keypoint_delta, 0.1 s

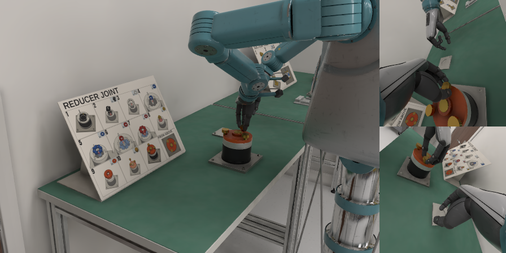R 250 485 1447, 0 100 0, -88 0 -47, 10, tips 16 29 124, 15 65 126, 7 43 74. L 200 469 1254, -1 100 -1, 18 0 -98, 16, tips 16 -31 124, 23 -63 125, 6 -61 125. Base. Camera 589, 1 36 93, 100 -3 0

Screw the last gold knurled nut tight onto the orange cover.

R500500500504499502496499498t500499500i500501499m500500500 L501500500489500516515500485t501484495i499509497m500507497 B500500500
